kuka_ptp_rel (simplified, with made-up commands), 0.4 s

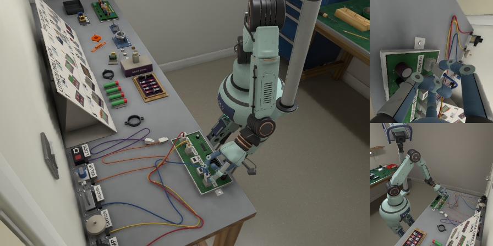R joints -61 32 126 69 -46 -2, 346 372 39, 74 10 -67, 66 -32 68, 38, tips 0 29 102, 22 14 146, -23 14 146. Torso joints 261. Base. Camera 696 819 901, -32 -61 -73, -90 43 3

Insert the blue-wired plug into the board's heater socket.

PTP_REL {A1 3.20, A2 -4.81, A3 -4.47, A4 18.94, A5 11.52, A6 -28.74}
GRIP(37.8)
SET_middle({middle_x -0.6, middle_y -1.7, middle_z -0.3})
